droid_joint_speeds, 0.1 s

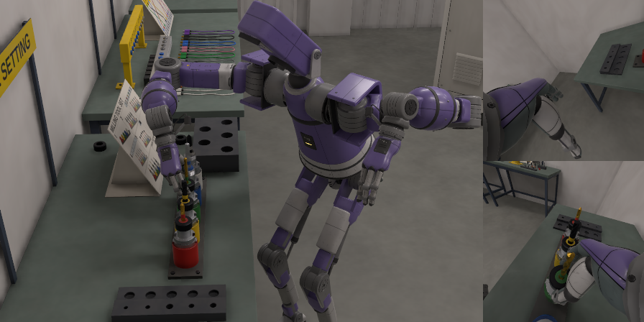R joints 124 60 -98 108 105 -56 12, 469 -145 156, -35 14 -92, 75 64 -19, 55, tips 15 11 125, 24 81 126, 6 81 125, -10 41 61. L joints 104 117 -47 128 98 -74 27, 335 429 322, 0 0 -100, -99 -17 0, 96, tips 15 12 123, 21 -106 124, 4 -106 125, -13 -107 122. Torso joints 385. Base. Camera 1569 1148 1217, -62 -60 -50, -69 73 -1

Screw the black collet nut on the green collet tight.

[-0.22, -0.57, 0.31, -0.81, 0.63, -0.98, -1.95, 0.43, 0.000, 0.000, 0.000, 0.000, 0.000, 0.000, 0.000, 0.000, 0.000, -0.004, 0.009, 0.009, 0.00, 0.01, -0.01, 0.00, 0.00, 0.00, -0.01, 0.00, 0.000, 0.000, 0.000, 0.000, 0.000, 0.000, 0.000, 0.000, 0.000, 0.000, 0.000, 0.000, 0.000, 0.000, 0.000, 0.00]
